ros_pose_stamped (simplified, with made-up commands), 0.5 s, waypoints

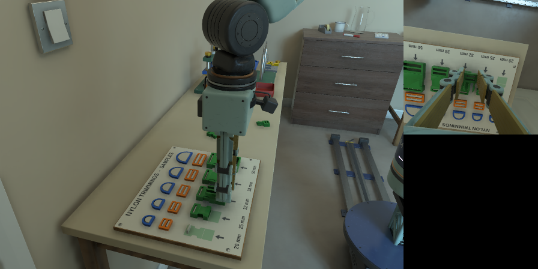R 699 629 66, 0 -1 -100, -1 100 -1, 33. Camera 605 1148 484, 24 -84 -48, -96 -28 1
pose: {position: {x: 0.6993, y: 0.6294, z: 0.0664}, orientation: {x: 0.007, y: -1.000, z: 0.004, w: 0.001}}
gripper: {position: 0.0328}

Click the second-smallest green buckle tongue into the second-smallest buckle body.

pose: {position: {x: 0.6749, y: 0.6708, z: 0.0560}, orientation: {x: 0.006, y: -1.000, z: -0.002, w: 0.003}}
gripper: {position: 0.0248}
